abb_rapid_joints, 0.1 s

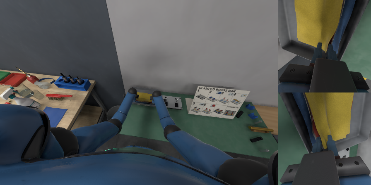R joints -17 23 63 -6 -68 -71, 616 -69 885, 31 0 -95, 95 0 31, 18. L joints -10 20 67 -3 -69 -79, 615 134 884, 31 0 -95, -95 0 -31, 18. Torso joints 815. Base. Head 9 54. Camera 102 11 1731, 57 9 -81, 15 -99 0
T_ROB_R: MoveAbsJ [-17.4,22.9,62.5,-5.8,-68.2,-71.2], vmax, fine, tool0;
T_ROB_R: g_MoveTo 18.4;
T_ROB_L: MoveAbsJ [-9.9,19.7,67.3,-3.4,-69.2,-79.3], vmax, fine, tool0;
T_ROB_L: g_MoveTo 17.6;
Set_torso [815.2];
Set_base [0.0,0.0,0.0];
Set_head [8.6,54.4];

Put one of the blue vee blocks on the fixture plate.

T_ROB_R: MoveAbsJ [-17.5,22.4,63.8,-5.8,-69.0,-71.3], vmax, fine, tool0;
T_ROB_L: MoveAbsJ [-10.0,19.5,68.1,-3.4,-69.8,-79.3], vmax, fine, tool0;
Set_base [0.0,0.1,0.0];
